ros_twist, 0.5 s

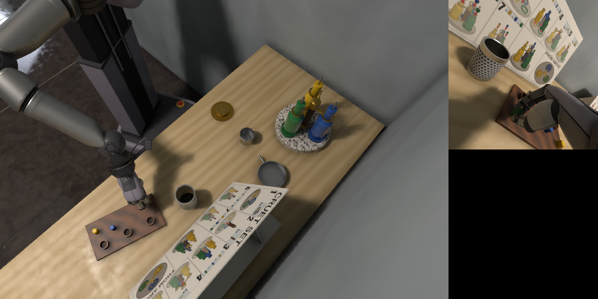R 326 -542 39, 9 -4 -100, 60 -79 8, 6, tips 12 30 104, 20 49 105, 5 49 105, -8 36 47. Base. Camera 614 -680 873, -13 40 -91, 95 32 0

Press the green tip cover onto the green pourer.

twist: {linear: {x: 0.112, y: 0.119, z: 0.137}, angular: {x: 0.00, y: 0.00, z: 0.20}}
gripper: {position: 0.000}
thumb: {thumb_x: 0.000, thumb_y: 0.002, thumb_z: 0.000}
index: {index_x: 0.000, index_y: 0.000, index_z: 0.000}
middle: {middle_x: 0.000, middle_y: 0.000, middle_z: 0.000}
ring: {ring_x: 0.000, ring_y: 0.000, ring_z: 0.000}
cmd_vel: {linear: {x: 0.000, y: 0.000}, angular: {z: 0.000}}
